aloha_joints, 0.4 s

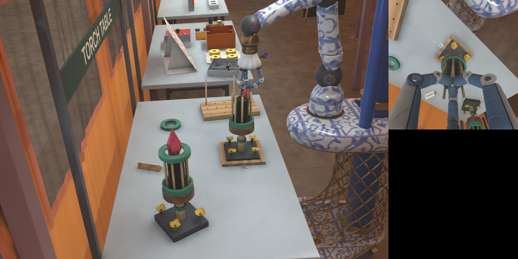R joints 13 2 31 108 -3 70 -80, 412 106 300, 2 -2 -100, -17 99 -2, 3, tips 0 -11 132, 8 4 132, -8 4 132. Torso joints 529. Base. Camera 618 1648 985, 1 -87 -49, -100 2 -6
[0.226, 0.035, 0.549, 1.878, -0.046, 1.221, -1.402, 0.02, 0.000, -0.011, 0.132, 0.008, 0.004, 0.132, -0.008, 0.004, 0.132, 0.529, 0.000, 0.000, 0.000]

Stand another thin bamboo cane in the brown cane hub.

[0.223, 0.047, 0.548, 1.902, -0.054, 1.186, -1.397, 0.00, 0.000, -0.007, 0.130, 0.002, 0.001, 0.128, -0.002, 0.001, 0.128, 0.529, 0.000, 0.000, 0.000]
